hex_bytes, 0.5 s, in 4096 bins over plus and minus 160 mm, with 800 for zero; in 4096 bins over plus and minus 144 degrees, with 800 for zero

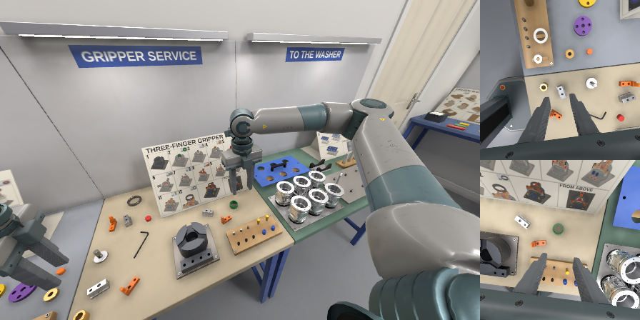R 8 431 440, 0 100 -1, 91 0 41, 54. L -431 429 161, 0 100 1, -44 -1 90, 40. Base. Camera 588, 0 57 82, 100 0 0

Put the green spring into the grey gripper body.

A1277EB99800800800941800800800800800800AFA800800800
